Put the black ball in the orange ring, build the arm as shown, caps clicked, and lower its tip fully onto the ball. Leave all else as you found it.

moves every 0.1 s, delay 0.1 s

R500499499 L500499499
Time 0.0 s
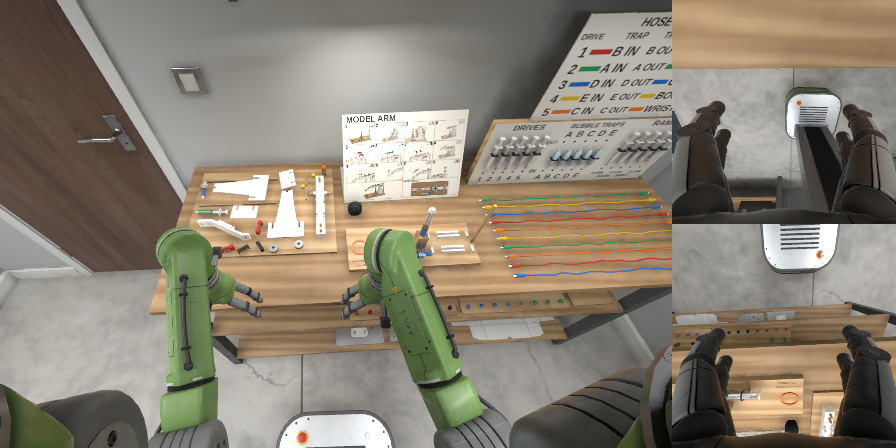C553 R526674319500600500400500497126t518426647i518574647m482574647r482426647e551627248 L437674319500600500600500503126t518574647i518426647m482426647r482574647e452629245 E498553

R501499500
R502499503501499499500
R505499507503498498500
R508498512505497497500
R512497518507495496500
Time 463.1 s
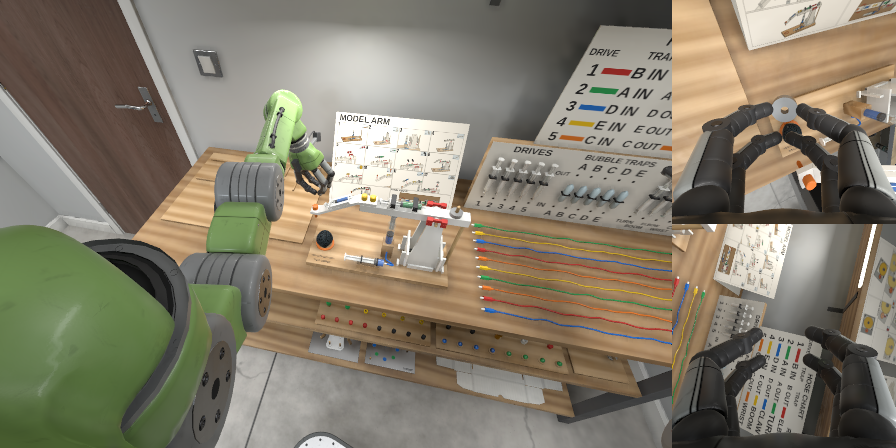C549 R636567348474534590478407528046t518469646i518531646m482531646r482469646e603592254 L492648418532595499582471451024t518520646i518480646m482491643r482510643e468583341 E529549

L549470487505517493500
L549470486505516493500
L548471483505516494500
L549472481506516494500
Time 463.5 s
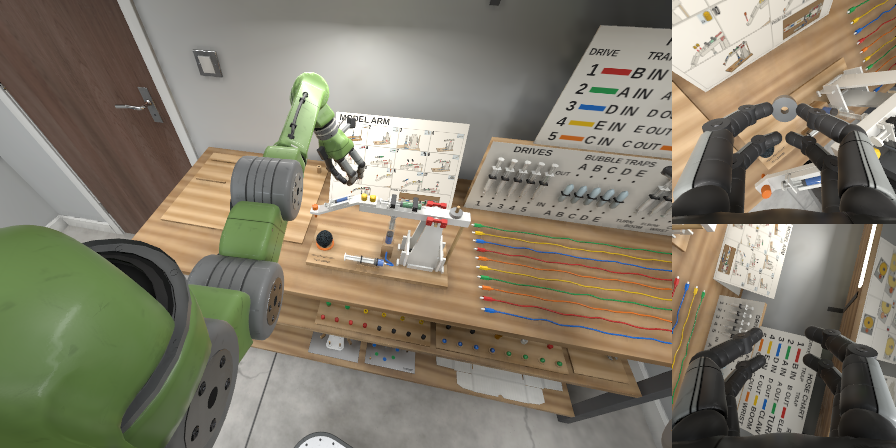C549 R636567348473534590478407529046t518469646i518531646m482531646r482469646e602592254 L514635414541591497564469429024t518520646i518480646m482491643r482510643e476579338 E529549

L549473479506516494500
L548475478507517495500
L548476476507518495500
L548479472508519495500
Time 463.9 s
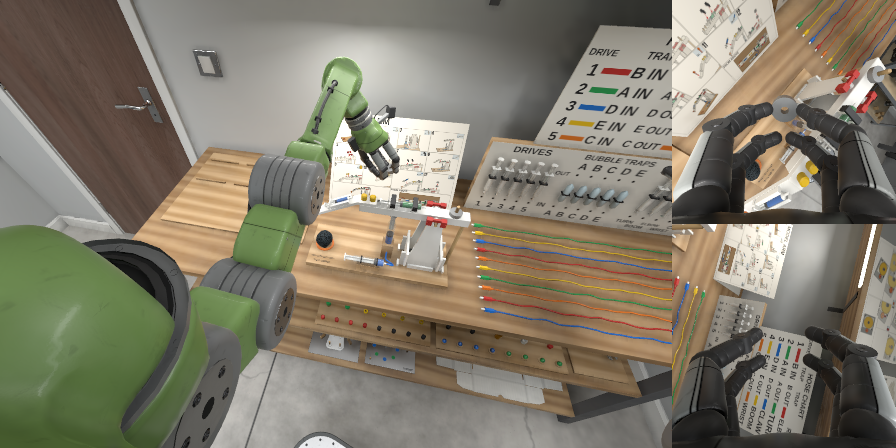C549 R636567348473534590478407529046t518469646i518531646m482531646r482469646e602592254 L536623406547588495541473413024t518520646i518480646m482491643r482510643e485576334 E529549

L546482468509520495500
L542490463511523495500
L536498461512525496500
L524507462511525497500
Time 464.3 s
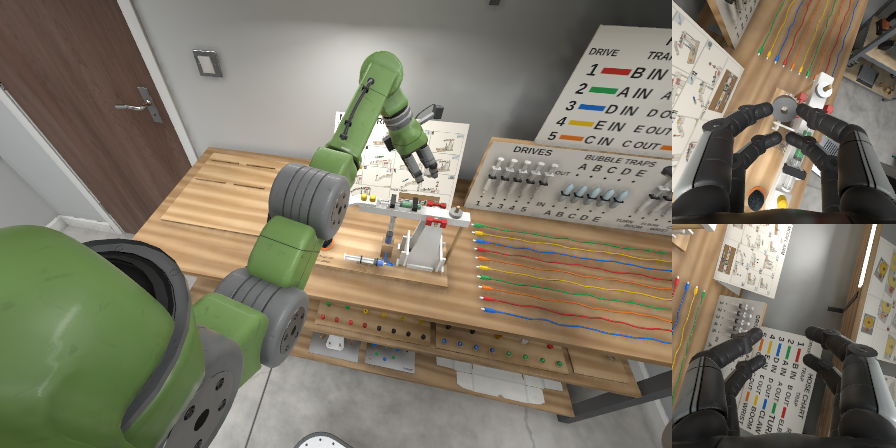C549 R636567348473534590478407529046t518469646i518531646m482531646r482469646e602592254 L557616392551586493511485402024t518520646i518480646m482491643r482510643e493578328 E529549

L512512466510522497500
L504510478506514498500
L500505491502506499500
L498502497500502500500
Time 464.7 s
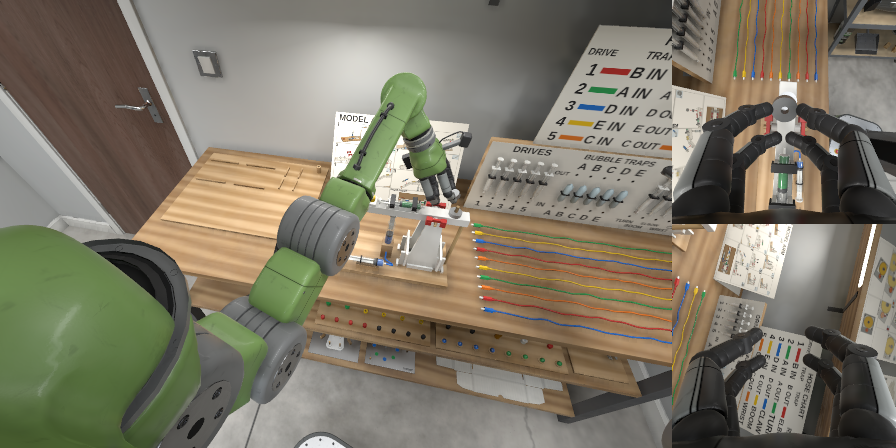C549 R636567348473534590478407528046t518469646i518531646m482531646r482469646e602592255 L564620379551585490480500402024t518520646i518480646m482491643r482510643e495586320 E529549

hold
hold
hold
hold
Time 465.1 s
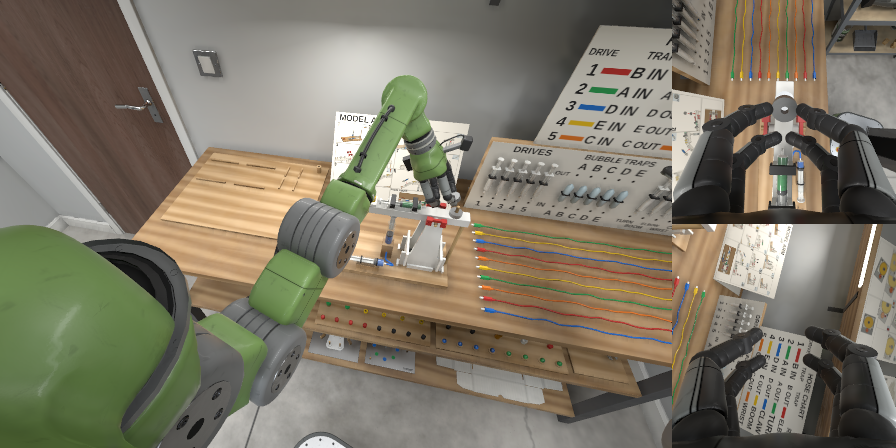C549 R636567348473534590478407529046t518469646i518531646m482531646r482469646e602592255 L564621378551586489478500402024t518520646i518480646m482491643r482510643e495586319 E529549

hold
hold
L497499499
hold
hold
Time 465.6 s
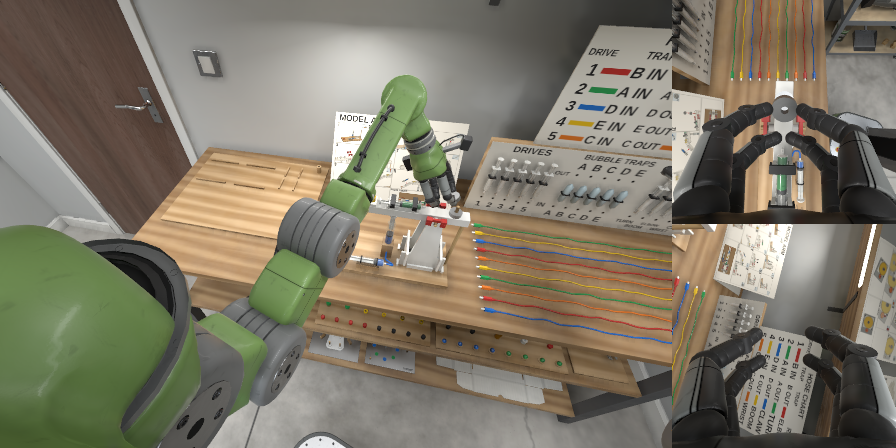C549 R636567348473534590478407528046t518469646i518531646m482531646r482469646e602592255 L564621378551586489478500402024t518520646i518480646m482491643r482510643e495586320 E529549

hold
L499500499500500499500
L500502499499500497500
L501504499499500496500
L501504499499500496500
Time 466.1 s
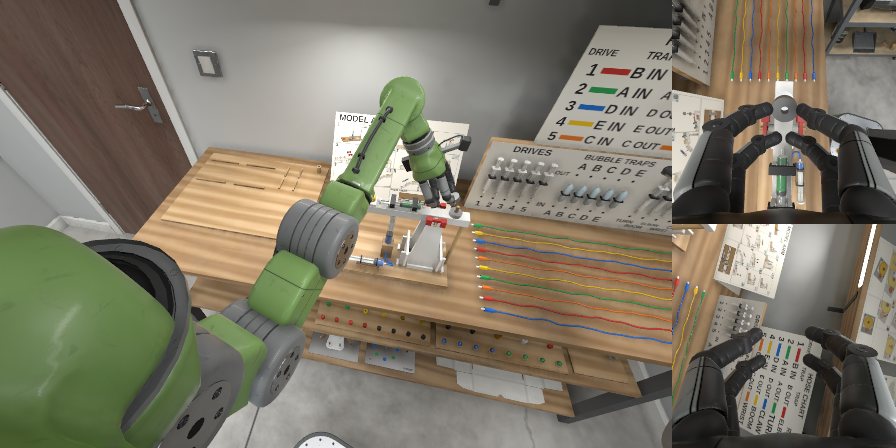C549 R636567348473534590478407528046t518469646i518531646m482531646r482469646e602592255 L564621378552585488478500402024t518520646i518480646m482491643r482510643e495587320 E529549

L501505498499500497500
L501505498499500497500
L501504498499500496500
L501504499499500496500
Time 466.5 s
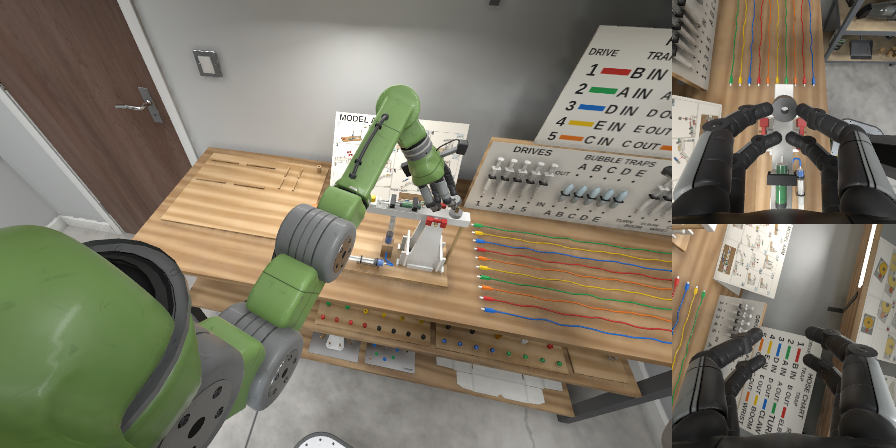C549 R636567348473534590478407528046t518469646i518531646m482531646r482469646e602592255 L566623378556582487478500402024t518520646i518480646m482491643r482510643e494589319 E529549

L501504498499500496500
L501504498
L499504499
L500503499
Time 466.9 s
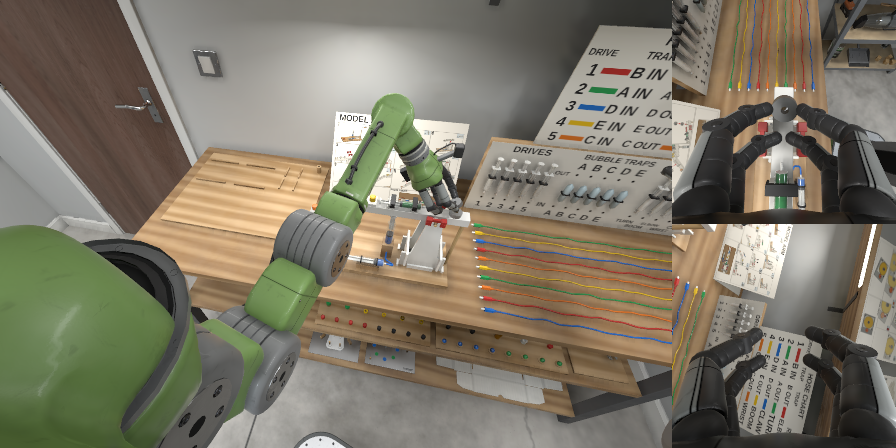C549 R636567348473534590478407528046t518469646i518531646m482531646r482469646e602592255 L567625378560579486478499402024t518520646i518480646m482491643r482510643e493591319 E529549

L502501498
L503499498501500501500
L502498498501500503500
L502498498502500508500
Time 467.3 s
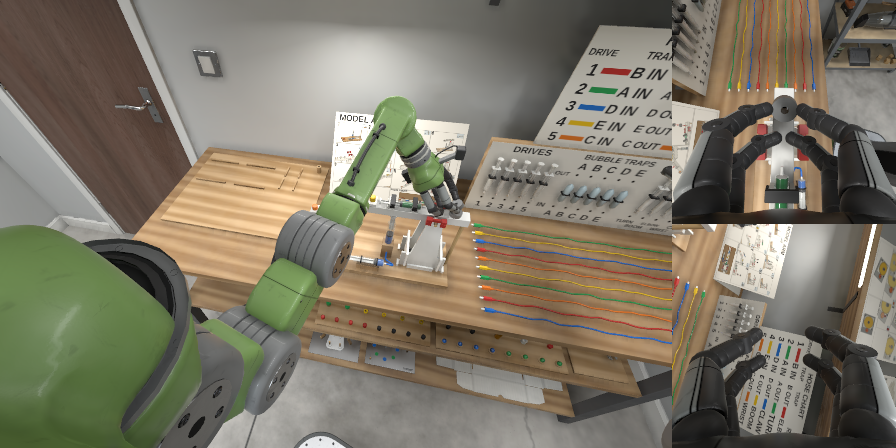C549 R636567348473534590478407528046t518469646i518531646m482531646r482469646e602592255 L568626377560579486478500402024t518520646i518480646m482491643r482510643e494592319 E529549

L501497498503500513500
Re501498501 L501495498504500515500e519488505
L501495499504500516500e520489505
L501496499504500516500
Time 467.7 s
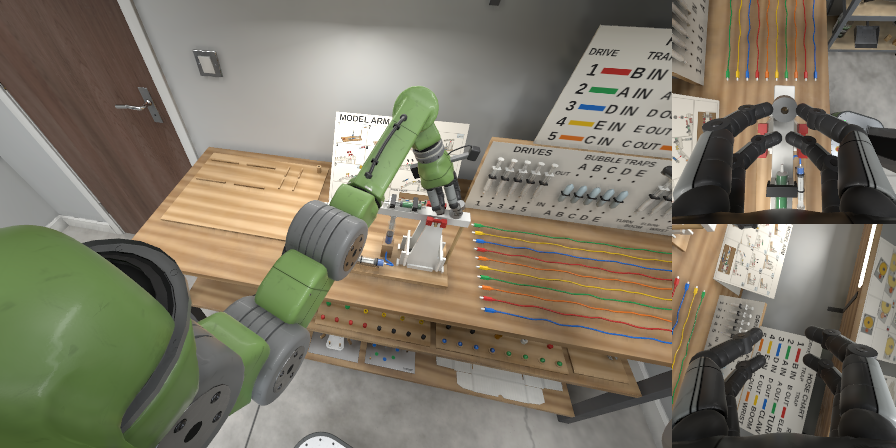C549 R636566348473534590478407528046t518469646i518531646m482531646r482469646e602591255 L569625377546588489478500402024t518520646i518480646m482491643r482510643e499587320 E529549

L501495498504500515500
L500496498504500515500
L499497499503500514500
L499497498503500512500
